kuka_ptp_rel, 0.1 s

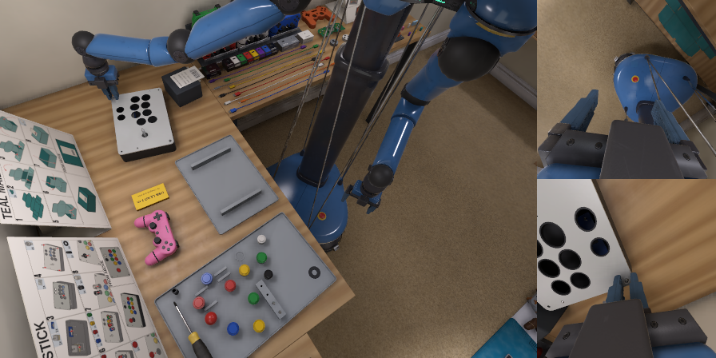R joints 70 48 40 0 -89 -104, 293 -789 847, 0 0 -100, 57 -82 0, 15. L joints 0 -40 120 0 -79 0, 180 216 710, 0 0 -100, 0 -100 0, 94. Torso joints 665. Base. Camera 782 44 1734, -45 -15 -88, -45 89 8

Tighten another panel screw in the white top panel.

R: PTP_REL {A1 0.01, A2 0.06, A3 -0.12, A4 0.02, A5 0.04, A6 -11.40}
